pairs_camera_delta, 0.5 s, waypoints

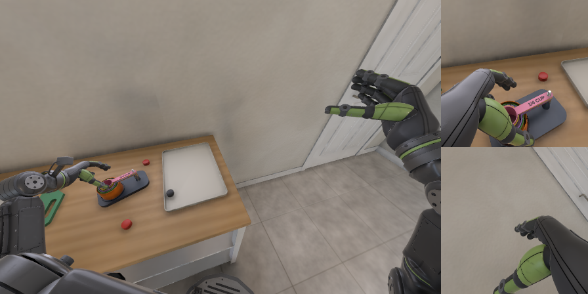R 260 -112 303, -65 -50 57, 70 -67 22, 96, tips 15 -12 123, 21 106 124, 4 106 125, -13 107 122, -28 104 102. L -465 120 600, 43 47 77, 47 61 -64, 89, tips 16 4 125, 24 -98 126, 7 -101 125, -10 -40 66, -21 -39 59. Base. Camera 620, 0 -74 -67

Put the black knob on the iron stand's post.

R: position x=+2 y=+0 z=+0 rotation rx=+0.0 ry=-0.1 rz=+0.1 | L: position x=+166 y=+13 z=+4 rotation rx=-8.6 ry=-9.8 rz=+17.6 grip=-38 thumb thumb_x=-1 thumb_y=-20 thumb_z=+0 index index_x=+0 index_y=+21 index_z=+0 middle middle_x=+0 middle_y=+22 middle_z=+0 ring ring_x=+0 ring_y=+0 ring_z=-1 little little_x=+0 little_y=+0 little_z=+0 | base forward=+0 left=+0 turn_left=+0.0
